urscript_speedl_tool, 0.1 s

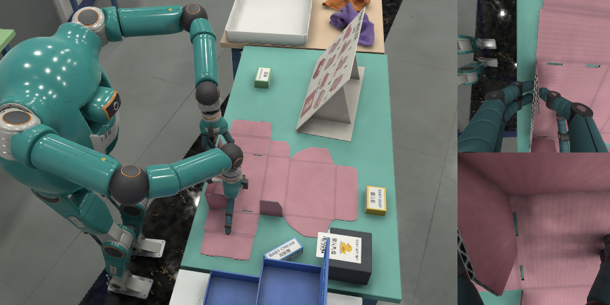R -53 1143 795, 0 100 1, 18 -1 98, 126, tips 0 -102 125, 12 103 128, -12 103 128. L -101 1090 976, 7 99 -9, 98 -8 -17, 5, tips 0 15 144, 12 -6 145, -12 -7 144. Base. Camera 1139, -5 75 66, 100 6 0

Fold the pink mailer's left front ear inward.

speedl(in_tool([0.000, 0.000, 0.000, 0.00, 0.00, 0.00]), a=5) # right
rq_move(0) # right
set_thumb([0.000, 0.000, 0.000]) # right
set_index([0.000, 0.000, 0.000]) # right
set_middle([0.000, 0.000, 0.000]) # right
speedl(in_tool([0.027, 0.025, 0.000, -0.20, -0.02, -0.14]), a=5) # left
rq_move(255) # left
set_thumb([0.000, 0.025, 0.013]) # left
set_index([0.000, -0.037, 0.011]) # left
set_middle([0.000, -0.031, 0.010]) # left
set_base([0.000, 0.000, 0.00])
